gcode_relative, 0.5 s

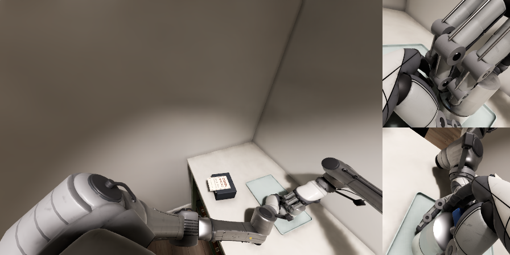R 644 -193 92, 1 1 -100, -72 69 0, 74, tips 11 6 134, 25 96 135, 7 96 135, -11 96 131. L 650 -177 29, 39 -75 -54, -89 -46 0, 34, tips 13 -15 134, 18 -82 135, 7 -48 68, -11 -46 60. Base. Camera 129 50 752, 65 48 -59, 59 -80 0

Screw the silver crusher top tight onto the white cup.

T1 G91 G1 X9.0 Y-4.0 Z0.8 A-0.1 B0.1 C61.6 S65.2
T1 M100 (thumb) 1.1 4.4 0.0
T1 M100 (index) 0.3 -6.6 0.1
T1 M100 (middle) 0.0 -5.5 0.0
T1 M100 (ring) 0.0 -5.1 0.0
T2 G91 G1 X0.2 Y0.4 Z-0.1 A0.0 B0.0 C0.0 S18.5
T2 M100 (thumb) 1.0 0.0 0.0
